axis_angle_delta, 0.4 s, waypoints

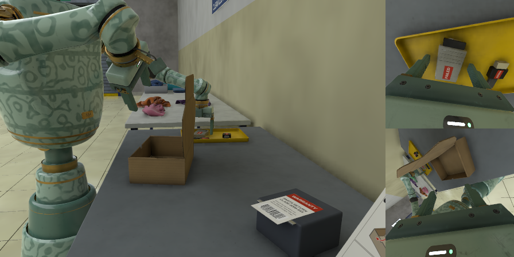R 478 -209 277, -16 68 -71, -9 -73 -68, 70. L 430 459 24, 0 0 -100, 100 2 0, 91. Base. Camera 826 -831 353, -31 92 -23, 95 32 0

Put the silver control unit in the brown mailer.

right position: 0.0 0.0 0.0
left position: 0.0 0.0 -0.1; rotation: 0.53 -0.85 0.06 0.2; gripper: 5.1
